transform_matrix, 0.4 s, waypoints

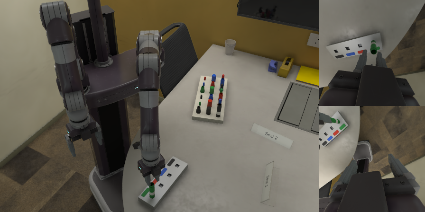R 342 -264 318, 0 0 -100, 0 -100 0, 94. L 492 -76 144, 0 1 -100, -4 -100 -1, 30. Base. Camera 1148 -443 1184, -64 40 -65, 54 84 -1
right matrix: 1.000 0.000 -0.002 0.342 0.000 -1.000 0.000 -0.264 -0.002 0.000 -1.000 0.318; gripper: 0.094
left matrix: 0.999 -0.043 -0.005 0.492 -0.043 -0.999 0.008 -0.076 -0.005 -0.008 -1.000 0.144; gripper: 0.030
base: 0.000 0.000 0.000

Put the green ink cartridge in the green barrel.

right matrix: 1.000 0.000 0.000 0.342 0.000 -1.000 -0.001 -0.264 0.000 0.001 -1.000 0.318
left matrix: 0.998 0.068 -0.004 0.482 0.068 -0.998 0.007 0.002 -0.003 -0.007 -1.000 0.164
